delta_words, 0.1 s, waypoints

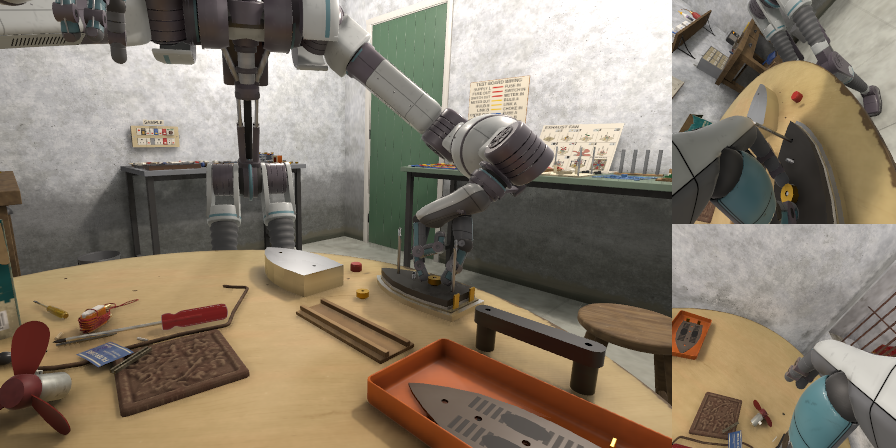R -310 -132 563, 0 100 0, 25 0 -97, 119, tips 21 -14 152, 30 130 154, 6 130 155. L 181 237 684, -16 94 -29, 88 0 -48, 10, tips 21 -36 153, 23 -79 155, 9 -56 79. Base. Camera 291, 0 21 98, 100 0 0

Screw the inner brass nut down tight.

R up 1 tipaway 0i500500500m500500500 L ccw 31 open 5t500503500i499496500m500500500 B500500500
